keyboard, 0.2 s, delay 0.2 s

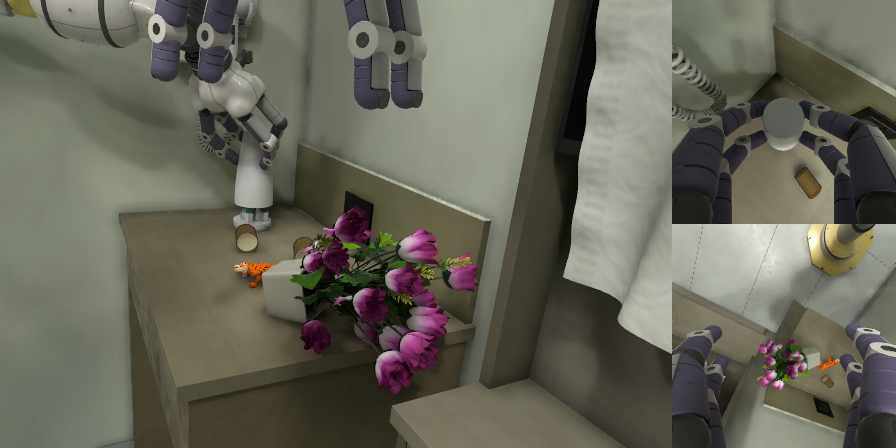R -53 4 473, 0 100 0, -83 0 56, 202, tips 29 -117 235, 29 116 235, -29 116 235, -29 -116 235. L -172 192 1164, 28 76 59, 90 -1 -43, 43, tips 30 33 234, 29 -35 233, -29 -42 234, -29 39 235. Camera 384, 3 29 96, 100 -9 0

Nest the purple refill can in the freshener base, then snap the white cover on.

L> f1 x15
